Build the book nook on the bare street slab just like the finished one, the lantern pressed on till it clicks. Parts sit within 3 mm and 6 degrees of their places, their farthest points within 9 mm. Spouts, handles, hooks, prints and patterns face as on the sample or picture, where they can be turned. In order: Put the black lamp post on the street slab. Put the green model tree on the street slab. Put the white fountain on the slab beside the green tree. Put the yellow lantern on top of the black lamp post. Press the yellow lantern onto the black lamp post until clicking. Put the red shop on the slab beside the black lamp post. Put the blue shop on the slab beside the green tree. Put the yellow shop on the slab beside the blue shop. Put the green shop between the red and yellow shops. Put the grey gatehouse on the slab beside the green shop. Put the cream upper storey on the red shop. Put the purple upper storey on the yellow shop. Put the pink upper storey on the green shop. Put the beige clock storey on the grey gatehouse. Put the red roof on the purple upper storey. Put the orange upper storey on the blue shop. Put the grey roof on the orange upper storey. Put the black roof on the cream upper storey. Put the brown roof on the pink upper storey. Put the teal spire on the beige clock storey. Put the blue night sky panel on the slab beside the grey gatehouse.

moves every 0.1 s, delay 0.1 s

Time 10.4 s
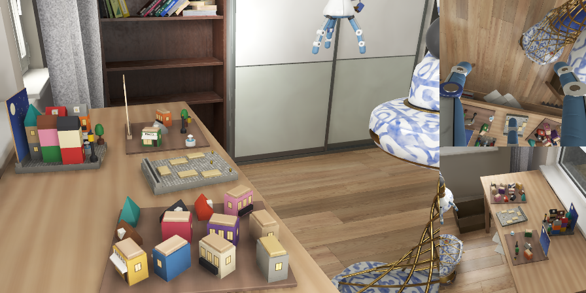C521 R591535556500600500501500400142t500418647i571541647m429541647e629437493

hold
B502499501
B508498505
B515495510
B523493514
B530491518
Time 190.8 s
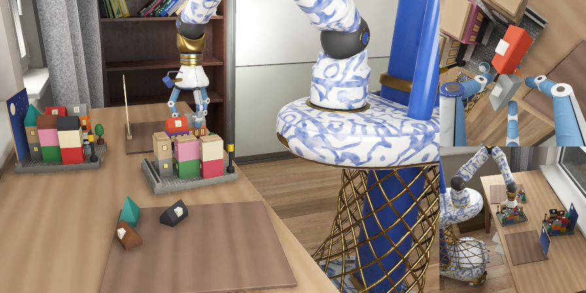C521 R481576505498600496462503592057t500454646i528516647m472516646e522472449

R500487500
R500476498500499500500
R499469492500498500500e517488494
R498474479500495500500e521491487
R496485465500492499500e522495483
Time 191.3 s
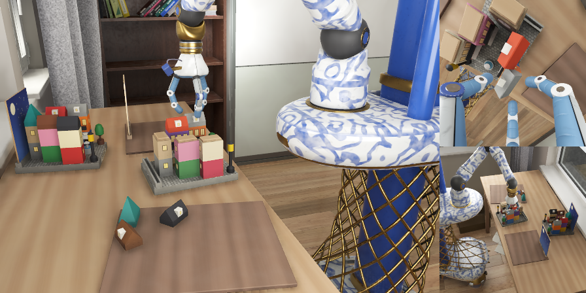C521 R481568504498600496461503592057t500455646i528516647m472516646e527468448

R495494454501489499500e524499480
R494498446501487500500e525502477
R494500441500486500500e524504478
R494503442500487500500e521506481
R494511442501486500500e517510481
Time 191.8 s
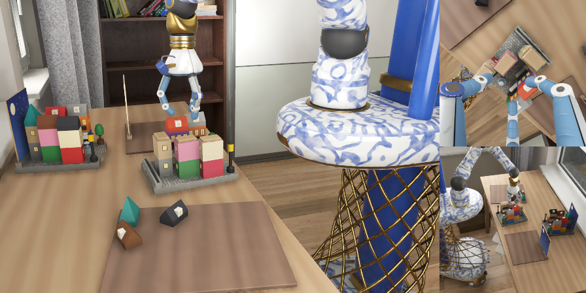C521 R478563478499600497443502582057t500455646i528516647m472516646e540467437

R494519442500486500500e511515481
R494528441500486500500
R494534442500486500500
R494537444500487500500
R495537449500488501500e499529483
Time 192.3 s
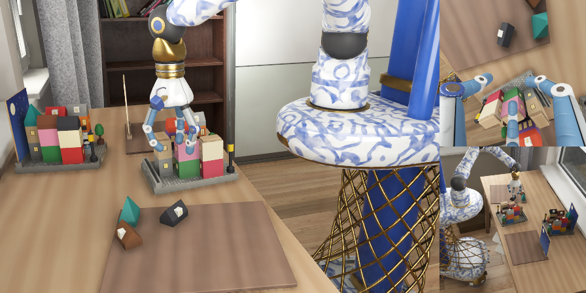C521 R475574446501600499423501564057t500455646i528516647m472516646e545477426

R496535461499491501500e498528486
R497532473499494501500
R498522487499497500500
R499512496
R500505500
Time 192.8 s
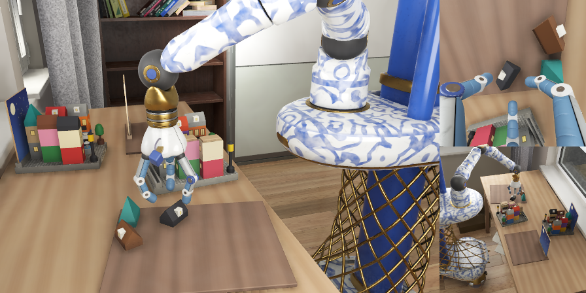C521 R473592428501600500415500552057t500455646i528516647m472516646e544490420

hold
R500499501500500501500
hold
hold
R499505500
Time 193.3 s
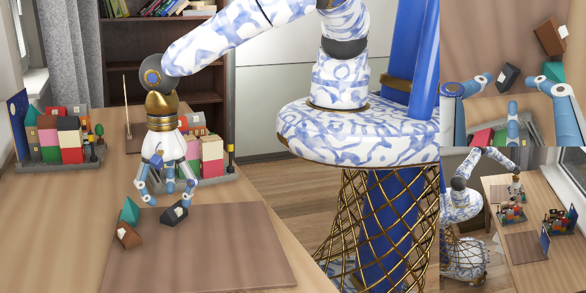C521 R473593428500600500414500552057t500455646i528516647m472516646e544490420

R499511500500499500500
R499515500
R500517500
R500514500
R500510500
